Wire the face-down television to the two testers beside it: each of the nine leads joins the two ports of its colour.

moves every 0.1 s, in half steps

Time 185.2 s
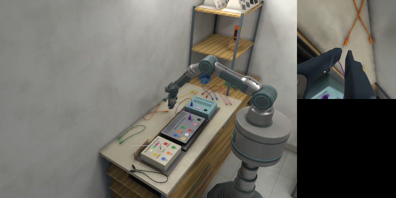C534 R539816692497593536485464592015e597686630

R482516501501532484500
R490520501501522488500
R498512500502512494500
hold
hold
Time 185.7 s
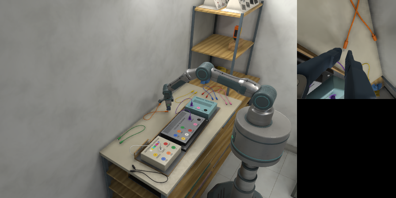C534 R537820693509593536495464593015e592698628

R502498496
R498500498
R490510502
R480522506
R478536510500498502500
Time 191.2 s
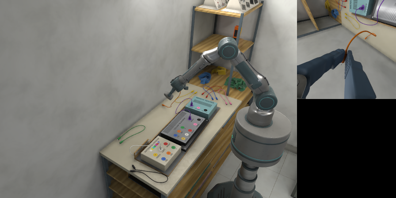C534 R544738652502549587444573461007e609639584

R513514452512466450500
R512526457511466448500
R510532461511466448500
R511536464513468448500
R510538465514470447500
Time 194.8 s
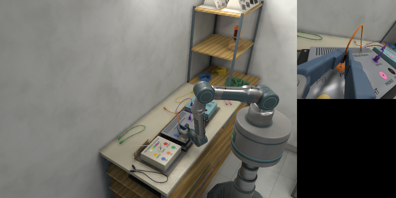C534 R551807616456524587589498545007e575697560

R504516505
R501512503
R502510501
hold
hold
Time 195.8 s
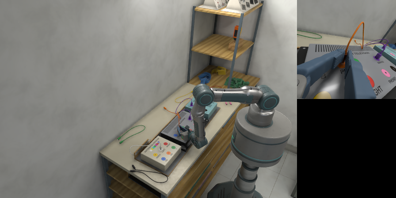C534 R551810616456522587589499545007e575701559

hold
hold
hold
R501498503
R505488503
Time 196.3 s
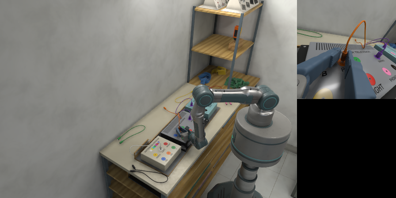C534 R552811616456523587589498545017e575701559

R507480504
R504474505
R502472505
R497476510
R495480513
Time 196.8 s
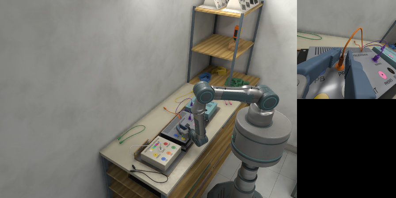C534 R552806617456524587589498545017e576696560

R496488511
hold
hold
hold
R496494500500498500500
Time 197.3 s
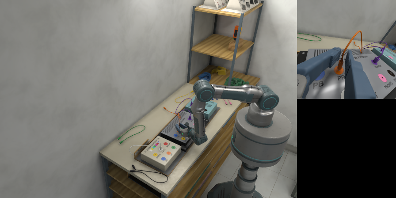C534 R551805618456523587589498545017e576695561

R490492497500498500483
R492492498
hold
hold
R502496501500500500500
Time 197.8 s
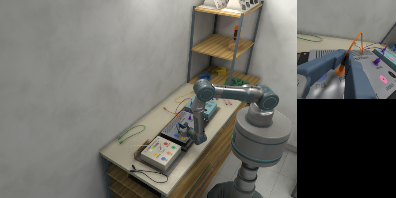C534 R549804617456524587589498546004e576694561

hold
hold
R503500499
R504504500
R506512501
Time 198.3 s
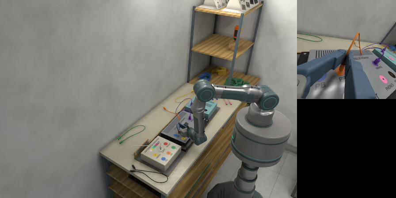C534 R550804617456523587589498546004e576694561

R504518500
R504520500
R504522500
R503522502
hold
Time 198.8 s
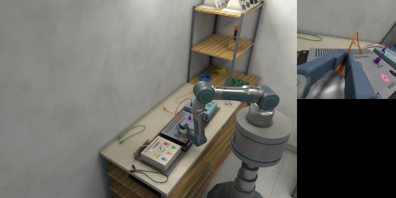C534 R550806617456522587589498546004e575697561

hold
hold
R503502502
R503494502
R504490500
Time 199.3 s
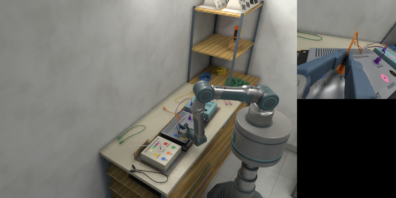C534 R550806617456524587589498546004e575696561

R504490500
hold
hold
hold
hold
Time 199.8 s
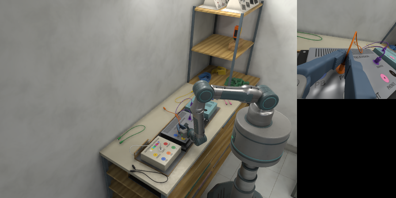C534 R550806618456524587589498546004e576696561

R503502499
R503510499
hold
R502508501497500498510
R502506501497500498500
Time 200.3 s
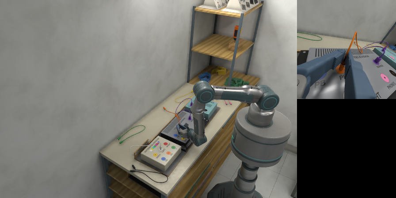C534 R550807617456523587589498546013e575697561

R504500498
R511490490
R519482479
R526474467496502500500
R527466462490508501500
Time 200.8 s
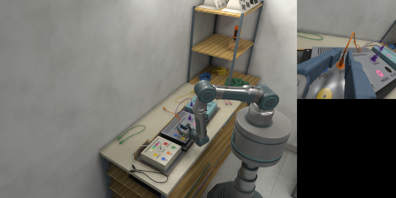C534 R553803612457525586589499545016e577693557

R521462471477518501500
R516466485463528498500
R510468495452532491500
R509470498448530487500
R506468501443526489500
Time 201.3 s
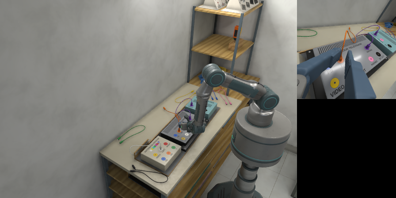C534 R556795609479557579597505522016e586668558

R504470503440522495500
R500468502438516499500
R498466502442510502500
R496458504454496502500
R496454506468480497500
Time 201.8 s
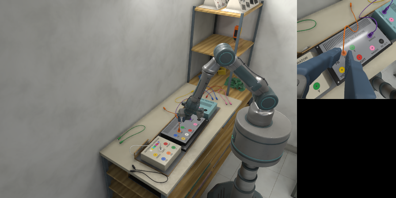C534 R555787609485587546599511512016e602644576

R496448508488462492500
R495444510503450486500
R497450508511452486500
R500462506510462488500
R500478504507480494500
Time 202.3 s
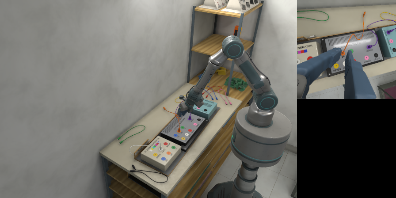C534 R554775611479589541589500546016e613635579

R501490503504492497500
hold
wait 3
R503498499
hold
R503500499
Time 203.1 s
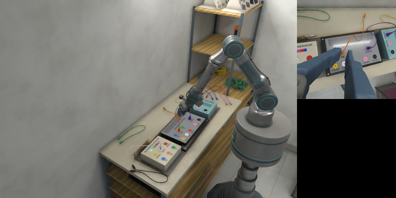C534 R554775611479588541588499547016e614634579

hold
R503498499
hold
E492500
E469500
E435500
E401500
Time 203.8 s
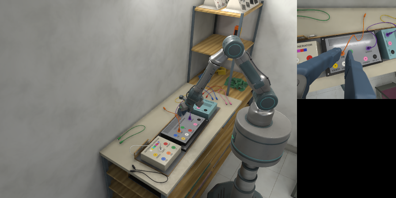C534 R554775611479588541588499547016e614634579

E377500
E369500
E380500
E407500
hold
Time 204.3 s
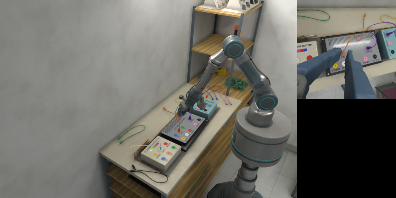C534 R554775611479588541588499547016e614634579

hold
hold
hold
hold
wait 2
B500501500
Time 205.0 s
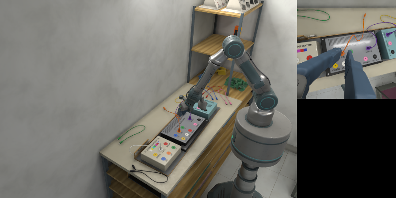C534 R554775611479588541588499547016e614634579

B502505500
B504512500
B507520500
B510528500
B513535500
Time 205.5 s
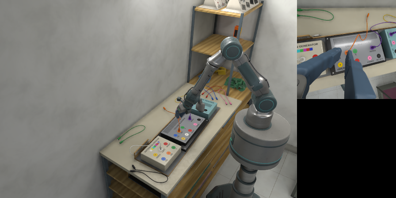C534 R548775603479589541588499547016e609635573

B515542500
B517548500
B520554500
B522559500
B523563500
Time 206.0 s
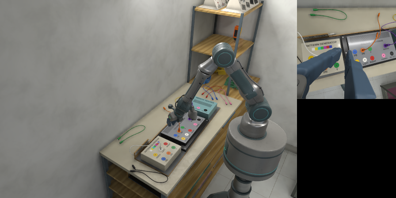C534 R531775581479589541588499547016e593635552

B524566500
B525569501
B525571501
B526572500
B526571500
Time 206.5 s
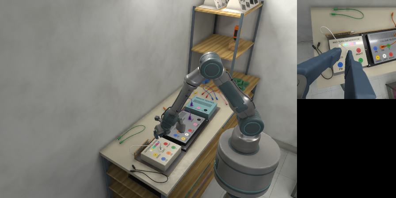C534 R508775550479588541588499547016e570634522

B526570500
B525569500
B524566500
B522562500
B521558500
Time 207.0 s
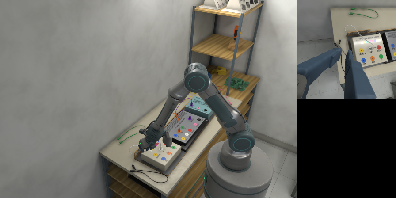C534 R486775522479588542588499547016e548634493

B519553500
B517547500
B514540500
B512533500
B509526500
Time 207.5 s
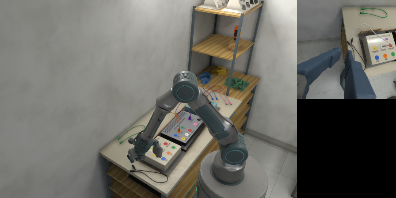C534 R472775504479588542588499547016e533634473

B507518500
B504510500
hold
hold
hold
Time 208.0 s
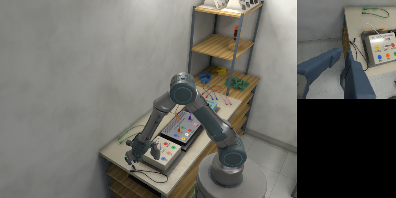C534 R470775501479588541588499547016e530634469

hold
hold
hold
hold
R500498513498508504500
R496498529496520507500
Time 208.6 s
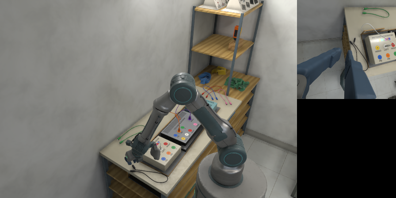C534 R469775502479588541589500546016e530635469

R494498542494534512500
R494500546492546518500
R492500546489552522500
R493500544487556521500
R494502544487556522500
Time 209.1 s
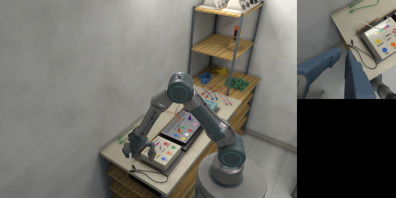C534 R467776513482589542598516507016e528637475

R494504542489556521500
R494506542489556522500
R494506540489558522500
R493506541489558524500
R493506541489556523500
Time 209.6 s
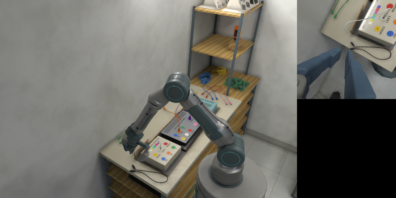C534 R465778523486590541584532456016e525640482

R494508542488556523500
R493510542489556522500
R493510542490556521500
R492512540490556521500
R493512540490556523500
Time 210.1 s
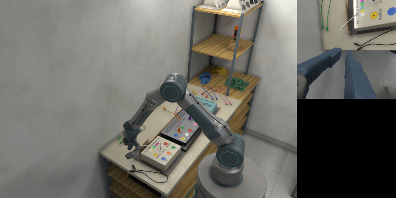C534 R462781534490592538545538419016e523645489

R493512539491556522500
R495514538490556520500
R491514538489556522500
R492516540489558522500
R493514539490558522500
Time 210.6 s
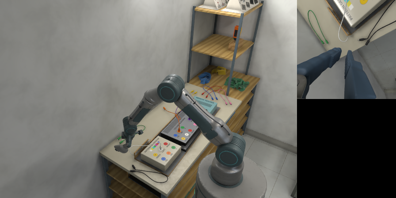C534 R460785545491594534491533406016e521650496

R493516538491556520500
R492516537492556521500
R492518537490556521500
R491518538491558522500
R492518538490558522500
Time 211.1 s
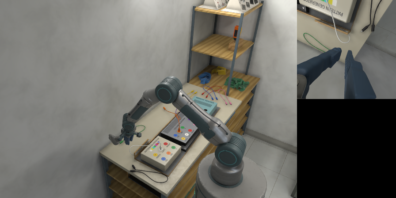C534 R458791555490595530441519422016e519657504

R493518536490556520500
R494518537491556521500
R492518536490556520500
R491518536489556520500
R492520538489558521500
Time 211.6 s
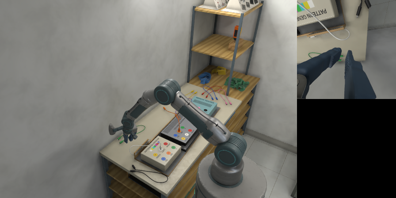C534 R455796565488596526408500461016e518664511

R491520537489558521500
R492520537490556520500
R491518536490556520500
R493520535489556520500
R492520536487556520500
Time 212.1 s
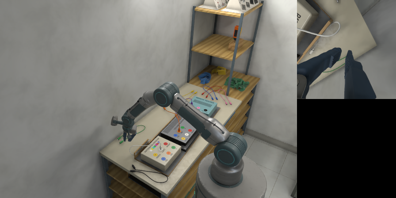C534 R453802575484596523403481512016e517673518

R493522536488556521500
R492522536488558522500
R491522536486556521500
R489524537486556520500
R491528541487554520500
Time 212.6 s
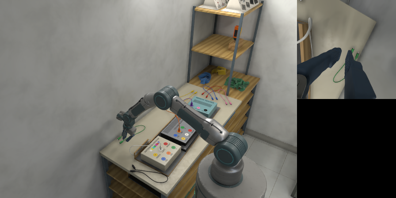C534 R450809585479596521426470560016e518683525

R488538552493546519500
R488546559496534516500
R487546557501522513500
R490536547503510510500
R494518525505504506500
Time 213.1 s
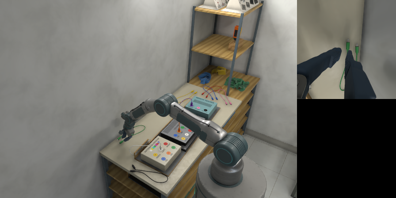C534 R446820598473593523450466579016e518699532

hold
hold
hold
hold
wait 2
R499496496
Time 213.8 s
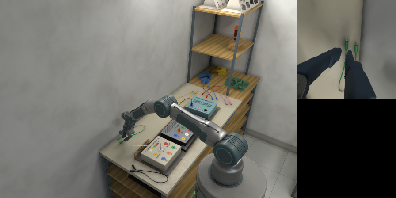C534 R446821600472593525450464579016e518701532

hold
hold
hold
R492508500504494501505
R481520503505490503500
R476534506505490504500
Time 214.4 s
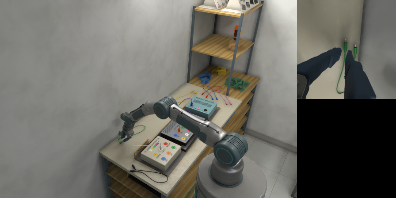C534 R444823600471592525448462577020e518704532

R476536510505492504500
R486532506
R493524504
R495516503501500503500
R497514501
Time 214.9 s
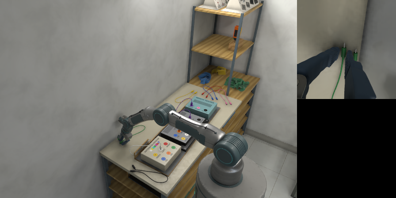C534 R440831602468591526446460574021e517715532

hold
R498510499502500501493
hold
hold
hold
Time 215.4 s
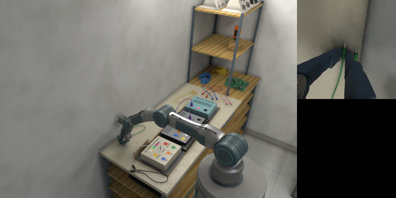C534 R439832602469591526446460574014e517718532

R503502499501500503486
hold
hold
R503500497
hold
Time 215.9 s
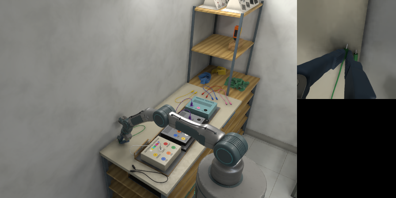C534 R439832602468591527446459574006e517718532

hold
R503496497
R507486498
R511470499
R515442500
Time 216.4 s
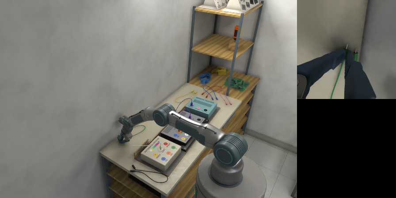C534 R440831603468591527446459574005e517715532

R519416499
R529394502
R541384504
R558386507
R577398508
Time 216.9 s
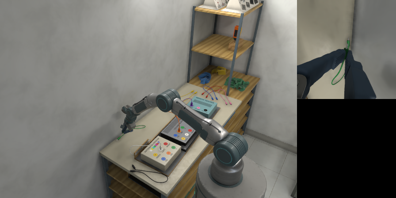C534 R448806604467591527446459574005e523688532

R596420514
R606440515
R600464515
R582480512
R549492504
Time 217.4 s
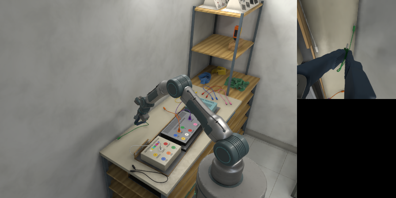C534 R472793608467591527446459574005e536670534

R519496499
hold
hold
hold
hold
hold
